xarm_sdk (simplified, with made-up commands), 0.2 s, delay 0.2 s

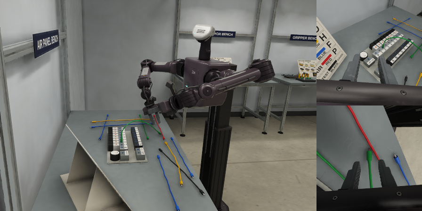R 286 -157 90, -32 21 -93, -72 58 38, 33. L 498 311 346, 44 -76 -47, -87 -50 0, 33. Base. Camera 947 1416 742, -37 -88 -30, -93 38 5
right.set_servo_cartesian([286.4, -157.2, 90.2, 157.8, -2.0, -128.3])
right.set_gripper_position(255)
left.set_servo_cartesian([498.0, 310.5, 345.7, 179.4, -61.8, -59.5])
left.set_gripper_position(256)
base.move(0.0, 0.0, 0.0)

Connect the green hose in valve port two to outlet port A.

right.set_servo_cartesian([287.1, -153.0, 81.3, 157.3, -2.6, -128.7])
right.set_gripper_position(225)
left.set_servo_cartesian([497.8, 310.8, 345.7, 179.4, -61.8, -59.5])
base.move(0.1, -0.1, 0.0)
